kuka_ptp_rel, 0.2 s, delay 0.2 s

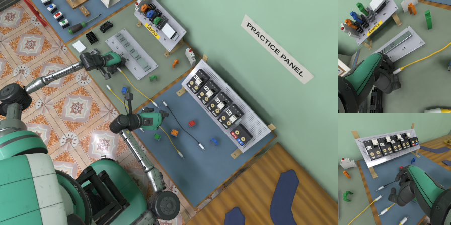R joints 79 9 -78 98 21 -104 137, 552 77 119, 45 35 -82, 62 -78 1, 11, tips 18 28 107, 18 66 107, 6 44 75, -10 40 66, -22 39 59. L joints 28 63 -21 95 51 -55 22, 566 418 -3, 4 0 -100, -100 -7 -4, 11, tips 18 -29 106, 17 -66 108, 6 -43 74, -10 -40 66, -21 -39 59. Torso joints 217. Base. Camera 382 -212 1125, 19 23 -95, 77 -64 0

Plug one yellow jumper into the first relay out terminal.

R: GRIP(12.0)
L: PTP_REL {A1 -0.06, A2 -0.01, A3 -0.01, A4 0.00, A5 -0.05, A6 0.07, A7 0.03}
L: GRIP(10.0)
L: SET_thumb({thumb_x -0.4, thumb_y -2.3, thumb_z 0.6})
L: SET_index({index_x 0.6, index_y 2.6, index_z -0.1})
